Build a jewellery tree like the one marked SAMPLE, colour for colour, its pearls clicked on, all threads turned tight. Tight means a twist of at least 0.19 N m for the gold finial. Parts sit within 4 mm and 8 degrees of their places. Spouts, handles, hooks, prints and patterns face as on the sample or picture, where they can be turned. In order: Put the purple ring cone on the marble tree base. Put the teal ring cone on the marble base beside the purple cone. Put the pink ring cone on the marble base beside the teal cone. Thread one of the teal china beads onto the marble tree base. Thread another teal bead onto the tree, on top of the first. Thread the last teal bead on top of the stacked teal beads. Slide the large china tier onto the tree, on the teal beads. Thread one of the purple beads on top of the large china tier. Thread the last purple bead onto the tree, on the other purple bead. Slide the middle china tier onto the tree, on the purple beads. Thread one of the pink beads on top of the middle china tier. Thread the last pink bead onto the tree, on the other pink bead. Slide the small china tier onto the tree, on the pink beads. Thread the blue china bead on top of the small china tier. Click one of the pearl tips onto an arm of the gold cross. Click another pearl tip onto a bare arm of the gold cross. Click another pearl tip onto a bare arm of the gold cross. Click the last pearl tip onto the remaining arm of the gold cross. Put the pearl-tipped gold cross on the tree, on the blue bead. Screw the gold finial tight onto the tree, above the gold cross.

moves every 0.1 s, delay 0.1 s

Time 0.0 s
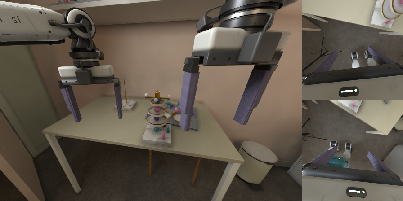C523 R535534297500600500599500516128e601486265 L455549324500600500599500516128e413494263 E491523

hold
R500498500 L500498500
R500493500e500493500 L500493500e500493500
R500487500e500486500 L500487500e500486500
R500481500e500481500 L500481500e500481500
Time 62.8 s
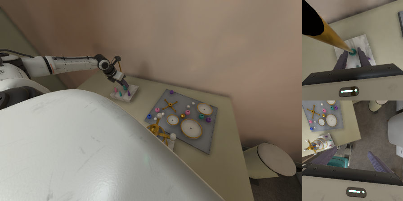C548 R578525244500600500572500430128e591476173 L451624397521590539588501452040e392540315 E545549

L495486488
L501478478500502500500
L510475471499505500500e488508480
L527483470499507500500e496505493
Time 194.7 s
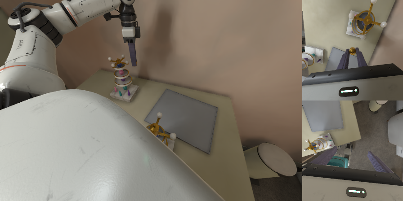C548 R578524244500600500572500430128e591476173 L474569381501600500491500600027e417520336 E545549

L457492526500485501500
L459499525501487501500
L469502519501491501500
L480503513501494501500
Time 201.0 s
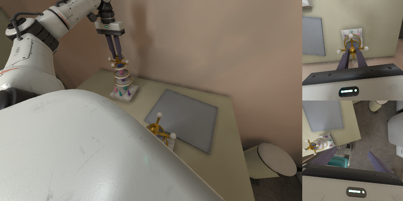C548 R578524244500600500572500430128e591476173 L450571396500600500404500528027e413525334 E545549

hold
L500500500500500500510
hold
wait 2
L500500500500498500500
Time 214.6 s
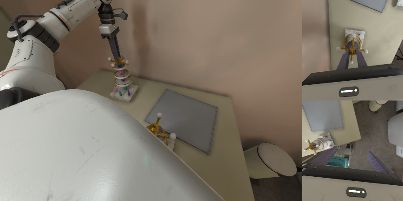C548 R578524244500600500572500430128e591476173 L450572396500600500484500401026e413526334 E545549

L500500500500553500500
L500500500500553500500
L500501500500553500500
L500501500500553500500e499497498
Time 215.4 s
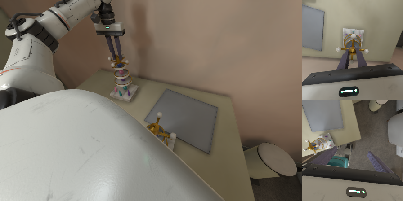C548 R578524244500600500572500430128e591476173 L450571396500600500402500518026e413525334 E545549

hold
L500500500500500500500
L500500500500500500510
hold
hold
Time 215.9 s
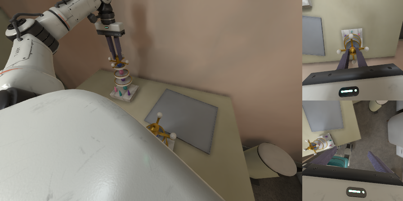C548 R578524244500600500572500430128e591476173 L450571396500600500404500527026e413526334 E545549

hold
L500500500500496500500
L500500500500478500500
L500500500500458500500
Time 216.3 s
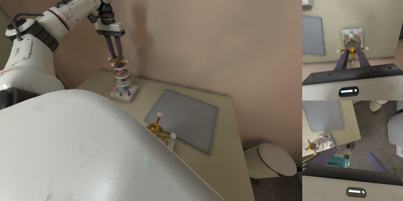C548 R578524244500600500572500430128e591476173 L450571396500600500402500520036e413526334 E545549

L500501500500449500500
L500500500500448500500
L500500500500448500500e500497500
L500500500500447500500
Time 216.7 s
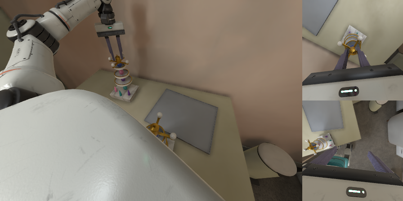C548 R578524244500600500572500430128e591476173 L450571396500600500410500456036e413526334 E545549

L500500500500447500500
L500500500500447500500
L500500500500447500500
L500500500500448500500
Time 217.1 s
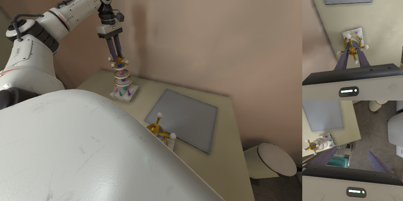C548 R578524244500600500572500430128e591476173 L450572396500600500469500405036e413526334 E545549

L500500500500448500500
L500500500500447500500e501497501
L500500500499447500500
L500499500500448500500
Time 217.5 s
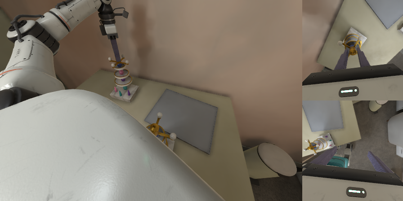C548 R578524244500600500572500430128e591476173 L450572396500600500547500412036e413526334 E545549

L500500500500448500500
L500501500500447500500
L500500500500447500500
L500500499500447500500e500498500
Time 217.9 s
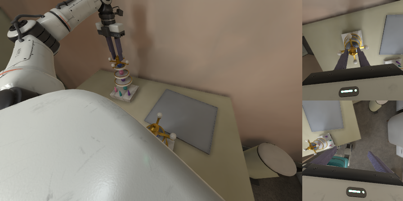C548 R578524244500600500572500430128e591476173 L450572396500600500596500472036e413526334 E545549

L500500500500447500500
L500500500500448499500
L500500500500448499500
L500500500500447500500
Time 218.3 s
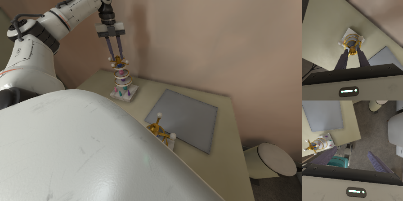C548 R578524244500600500572500430128e591476173 L450572396500600500587500549036e413526334 E545549

L500500500500447500500e501497501
L500500500500448500500
L500499500500448500500
L500500500500447500500
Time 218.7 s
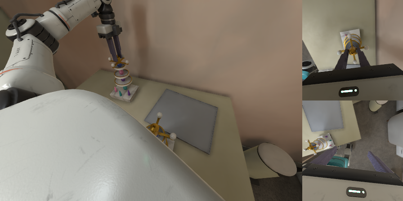C548 R578524244500600500572500430128e591476173 L450572396500600500516500599036e413526334 E545549

L500500500500447500500
L500501500500451500464
L500501500500469500500
L500500500
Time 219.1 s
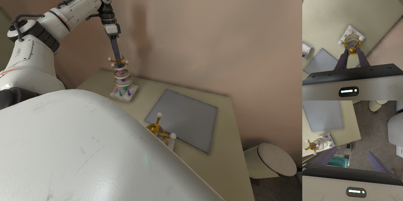C548 R578524244500600500572500430128e591476173 L450572396500600500450500587036e413526334 E545549

hold
hold
L500500500500500500500
hold
hold
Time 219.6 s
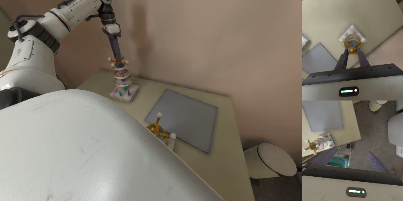C548 R578524244500600500572500430128e591476173 L450572396500600500442500582036e413526334 E545549

hold
hold
hold
L500500500500522500500e500497500
L500500500500544500500
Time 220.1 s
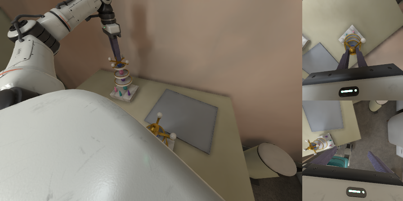C548 R578524244500600500572500430128e591476173 L450572396500600500442500581026e413526334 E545549

L500500500500552500500
L500500500500553500500
L500500500500553500500
L500500500500553500500
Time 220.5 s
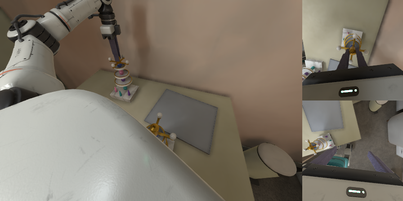C548 R578524244500600500572500430128e591476173 L450572396500600500511500599026e413526334 E545549

L500500500500553500500e499496498
L500500500500552500500
L500500500500552500500
L500500501500553500500
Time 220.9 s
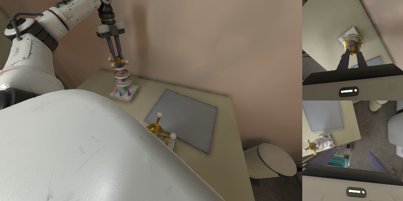C548 R578524244500600500572500430128e591476173 L450572395500600500579500562026e413525334 E545549

L500500501500553500500
L500500501500553500500
L500500501500553500500
L500500501500552500500
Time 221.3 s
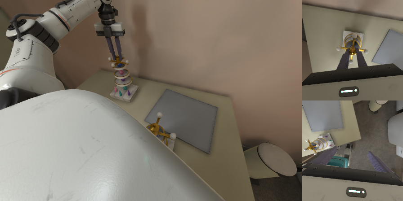C548 R578524244500600500572500430128e591476173 L450572395500600500597500476026e413526334 E545549

L500500501500552500500
L500500501500553500500e501497501
L501500500500553500500
L501500500500553500500
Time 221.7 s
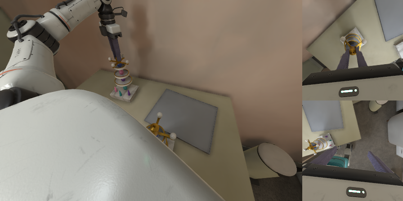C548 R578524244500600500572500430128e591476173 L450572396500600500551500414026e413526334 E545549

L501500500500553500500
L501500500500553500500
L501500500500553500500
L501500500500553500500e500497499
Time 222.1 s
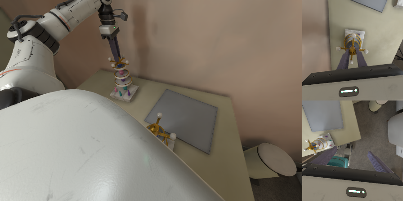C548 R578524244500600500572500430128e591476173 L450572396500600500483500401026e413527334 E545549

L501500500500553500500
L501500500500551500500
L501500500500539500500
L501500500500525500500
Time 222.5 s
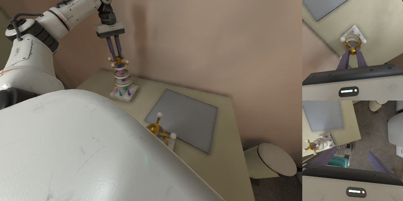C548 R578524244500600500572500430128e591476173 L450572396500600500415500448026e413526334 E545549

L500500500500519500500
L500500500500518500500
L500500499500518500500
L500500500500519500500
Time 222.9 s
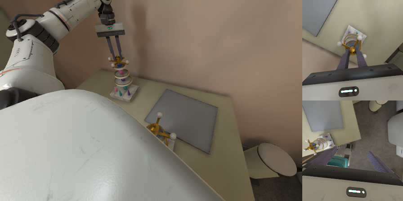C548 R578524244500600500572500430128e591476173 L450572396500600500404500471026e413526334 E545549

L500500500500519500500
L500500500500518500500
L500500499500518500500
L500500499500519500500
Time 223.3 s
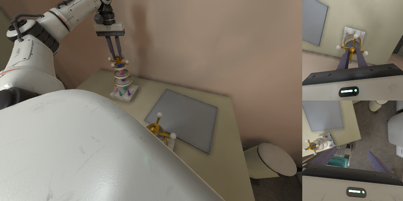C548 R578524244500600500572500430128e591476173 L450572396500600500400500497026e413526334 E545549

L500500499500519500500
L500500500500517500500
L500500500500511500500
hold
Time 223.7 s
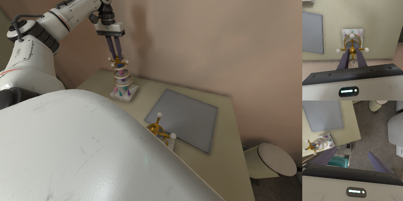C548 R578524244500600500572500430128e591476173 L450572396500600500403500523026e413526334 E545549

hold
L500500499500502500510
hold
hold
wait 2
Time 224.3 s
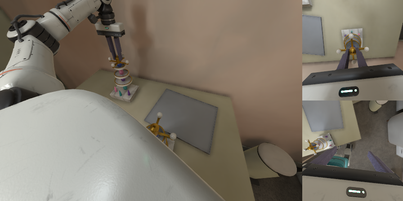C548 R578524244500600500572500430128e591476173 L450572395500600500403500526036e413526334 E545549

hold
hold
hold
L500492500
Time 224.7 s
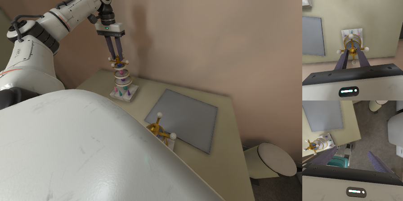C548 R578524244500600500572500430128e591476173 L450572395500600500404500527036e413526334 E545549

L501483500500499500500e503491500
L507472497500498500500
L514466492500496500500
L528477484500492500500
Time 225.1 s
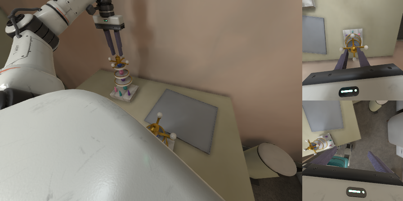C548 R578524244500600500572500430128e591476173 L452563394500600500403500525036e414523334 E545549

L540492478500488500500
L544502475499487501500
L545505474499487500500
L546507474500486500500
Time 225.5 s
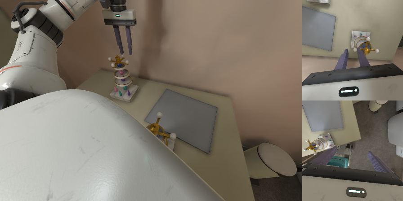C548 R578524244500600500572500430128e591476173 L469560385499600500400499508036e419521336 E545549

L545507474500486499500e514492505
L543506475499487499500
L539505478499488499500
L530504483500491499500
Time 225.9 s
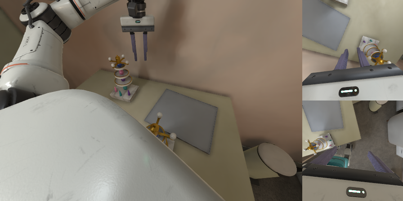C548 R578524244500600500572500430128e591476173 L489562374500600500401500488036e425518339 E545549

L519503489500494500500
L509501495
L503500499499499499500
hold
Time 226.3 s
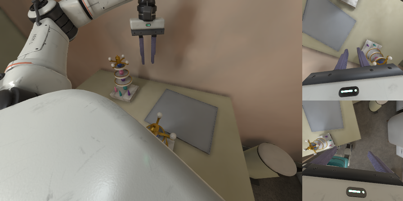C548 R578524244500600500572500430128e591476173 L496563370500600500402500480036e430517341 E545549

hold
hold
hold
hold
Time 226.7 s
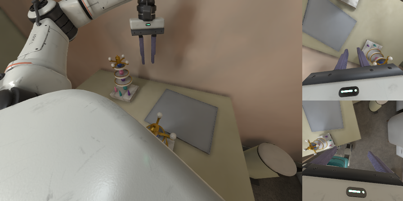C548 R578524244500600500572500430128e591476173 L496563370500600500402500480036e430517341 E545549

hold
hold
hold
hold
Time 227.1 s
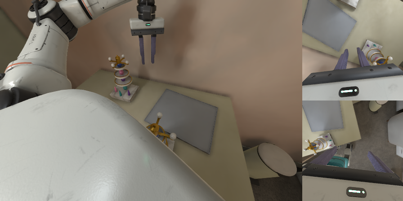C548 R578524244500600500572500430128e591476173 L496563370500600500402500480036e430517340 E545549

done
